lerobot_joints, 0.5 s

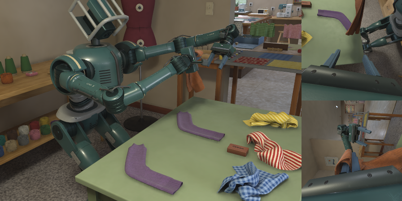R joints 80 10 -65 79 -47 33 22, 489 190 1079, -3 100 1, 28 2 -96, 4. L joints 102 49 -82 47 -54 116 -92, 509 356 998, -18 -62 -77, -96 28 0, 69. Torso joints 245. Base. Camera 1035 -1054 1362, -51 78 -35, 84 54 -2
{"right_j1.pos": 80.4, "right_j2.pos": 10.1, "right_j3.pos": -65.4, "right_j4.pos": 79.2, "right_j5.pos": -47.1, "right_j6.pos": 33.0, "right_j7.pos": 21.6, "right_grip.pos": 4, "left_j1.pos": 101.8, "left_j2.pos": 49.4, "left_j3.pos": -81.5, "left_j4.pos": 47.1, "left_j5.pos": -53.8, "left_j6.pos": 115.8, "left_j7.pos": -92.1, "left_grip.pos": 63, "t1.pos": 244.5, "forward.pos": 0.0, "left.pos": 0.0, "turn_left.pos": 0.0}

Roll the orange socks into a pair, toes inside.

{"right_j1.pos": 80.4, "right_j2.pos": 11.6, "right_j3.pos": -64.2, "right_j4.pos": 82.2, "right_j5.pos": -54.2, "right_j6.pos": 32.0, "right_j7.pos": 8.4, "right_grip.pos": 0, "left_j1.pos": 100.0, "left_j2.pos": 49.8, "left_j3.pos": -79.7, "left_j4.pos": 47.8, "left_j5.pos": -49.0, "left_j6.pos": 115.7, "left_j7.pos": -89.7, "left_grip.pos": 62, "t1.pos": 244.5, "forward.pos": -0.1, "left.pos": -0.1, "turn_left.pos": 0.0}
